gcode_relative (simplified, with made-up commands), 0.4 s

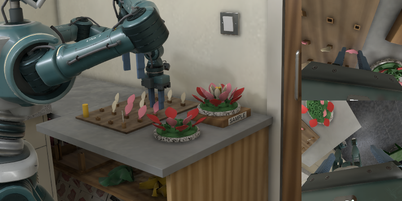R 322 -144 1148, 0 0 -100, 0 -100 0, 110. L 529 221 911, 0 0 -100, 40 -92 0, 36. Base. Camera -133 -1489 1472, 34 90 -28, 93 -37 -6

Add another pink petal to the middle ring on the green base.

T2 G91 G1 X-0.7 Y-0.6 Z15.3 A0.1 B0.0 C1.0 S32.0
